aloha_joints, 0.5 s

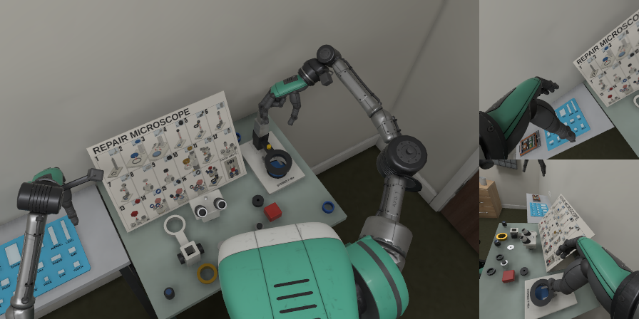R joints 117 55 -96 59 141 -90 -42, 561 -296 256, -31 28 -91, 52 85 8, 54, tips 15 13 124, 23 82 125, 7 82 126, -10 41 66, -21 39 60. L joints 103 62 -53 101 75 -98 33, 540 296 341, 0 0 -100, -100 0 0, 96, tips 15 12 123, 21 -106 124, 4 -106 125, -13 -107 122, -28 -104 102. Torso joints 181. Base. Camera -44 184 1229, 47 -27 -84, -48 -88 2
[1.798, 1.075, -0.922, 1.771, 1.310, -1.706, 0.584, 1.00, 0.015, 0.012, 0.123, 0.021, -0.106, 0.124, 0.004, -0.106, 0.125, -0.013, -0.107, 0.122, -0.028, -0.104, 0.102, 2.039, 0.956, -1.673, 1.037, 2.461, -1.565, -0.737, 0.56, 0.015, 0.013, 0.124, 0.023, 0.082, 0.125, 0.007, 0.082, 0.126, -0.010, 0.041, 0.066, -0.021, 0.039, 0.060, 0.181, 0.000, 0.000, 0.000]

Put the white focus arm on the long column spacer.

[1.799, 1.075, -0.921, 1.771, 1.310, -1.707, 0.584, 1.00, 0.015, 0.012, 0.123, 0.021, -0.106, 0.124, 0.004, -0.106, 0.125, -0.013, -0.107, 0.122, -0.028, -0.104, 0.102, 2.054, 0.934, -1.668, 1.271, 2.506, -1.585, -0.866, 0.56, 0.015, 0.012, 0.124, 0.023, 0.082, 0.125, 0.007, 0.082, 0.126, -0.010, 0.041, 0.066, -0.021, 0.039, 0.059, 0.181, 0.000, 0.000, 0.000]
